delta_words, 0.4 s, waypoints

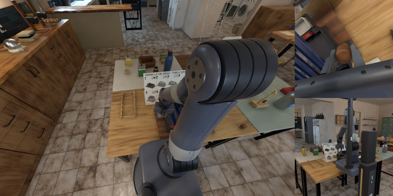R 100 609 325, -1 100 0, -99 -1 15, 34. Base. Head -8 52. Camera 793, 0 79 62, 100 0 0

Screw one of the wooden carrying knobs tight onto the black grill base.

R right 1 down 22 away 23 close 34 B500500500 E500500
